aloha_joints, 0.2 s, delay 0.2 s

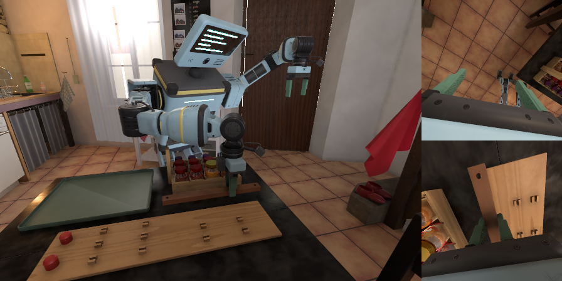R joints 118 23 -88 72 -94 90 -21, 620 -149 822, 0 -1 -100, 94 -35 0, 25. L joints 6 127 44 98 124 -96 32, 465 367 1079, 0 0 -100, 0 -100 0, 110. Torso joints 324. Base. Camera 1021 -483 1172, -79 51 -33, 55 84 -1
[0.103, 2.210, 0.773, 1.713, 2.160, -1.673, 0.557, 1.00, 2.067, 0.410, -1.531, 1.259, -1.643, 1.569, -0.370, 0.23, 0.324, 0.000, 0.000, 0.000]

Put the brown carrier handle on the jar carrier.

[0.103, 2.209, 0.772, 1.713, 2.160, -1.673, 0.558, 1.00, 2.156, 0.469, -1.465, 1.628, -1.549, 1.697, -0.058, 0.00, 0.324, 0.000, 0.000, 0.000]
